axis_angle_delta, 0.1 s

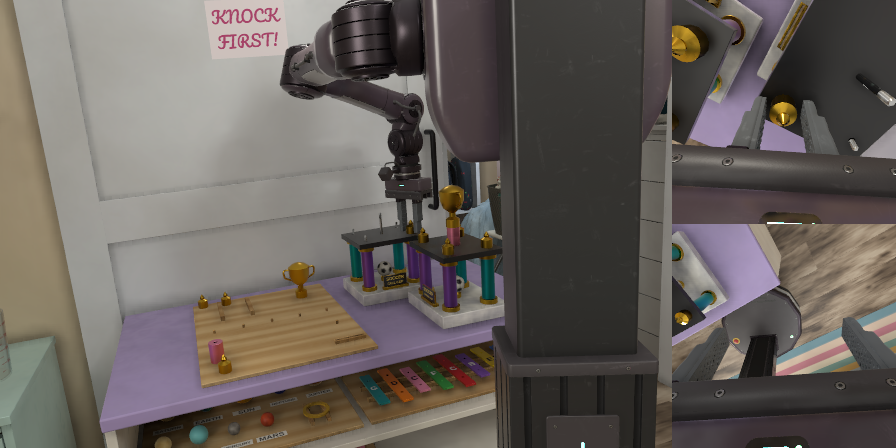R 407 -177 335, 0 0 -100, 0 -100 0, 110. L 537 179 169, 0 0 -100, 64 77 0, 33. Base. Camera -740 181 459, 97 14 -21, 12 -99 -9

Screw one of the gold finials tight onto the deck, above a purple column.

right position: 0.0 0.0 0.0
left position: 0.0 0.0 0.0; rotation: 0.00 0.00 1.00 25.5; gripper: 1.2
base: 0.0 0.0 0.0
